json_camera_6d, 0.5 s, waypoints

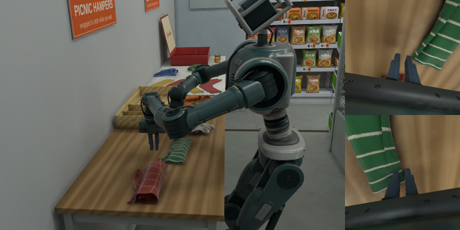R 5 102 1702, -9 94 34, -99 -13 10, 12. L -76 135 1542, 4 94 34, 99 1 -15, 12. Base. Camera 706, -4 -94 -34
{"right": {"position": [0.005, 0.102, 1.702], "rotation": [-0.142, 0.329, -0.934, -0.986, -0.131, 0.103], "gripper": 0.012}, "left": {"position": [-0.076, 0.135, 1.542], "rotation": [0.140, -0.339, 0.930, 0.989, 0.009, -0.146], "gripper": 0.012}, "base": [0.000, 0.000, 0.000]}

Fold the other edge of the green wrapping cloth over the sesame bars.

{"right": {"position": [0.008, 0.121, 1.708], "rotation": [-0.139, 0.330, -0.934, -0.986, -0.135, 0.098], "gripper": 0.012}, "left": {"position": [-0.076, 0.135, 1.542], "rotation": [0.140, -0.338, 0.931, 0.989, 0.010, -0.145], "gripper": 0.012}, "base": [0.000, 0.000, 0.000]}
